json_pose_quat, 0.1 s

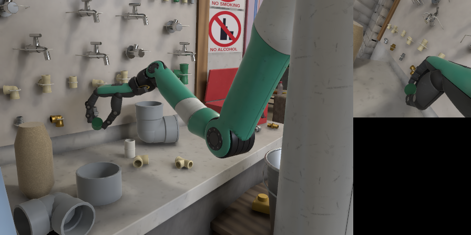R 479 536 143, 2 41 -91, 6 91 41, 28, tips 21 31 153, 30 81 155, 5 79 154. Camera -595 178 428, 97 8 -24, 8 -100 1
{"arm": {"position": [0.479, 0.536, 0.143], "rotation": [0.002, 0.032, 0.977, 0.209], "gripper": 0.028, "thumb": [0.021, 0.031, 0.153], "index": [0.030, 0.081, 0.155], "middle": [0.005, 0.079, 0.154]}}

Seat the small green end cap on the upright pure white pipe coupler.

{"arm": {"position": [0.485, 0.521, 0.147], "rotation": [-0.048, 0.093, 0.972, 0.211], "gripper": 0.014, "thumb": [0.023, 0.046, 0.150], "index": [0.029, 0.069, 0.152], "middle": [0.006, 0.076, 0.152]}}
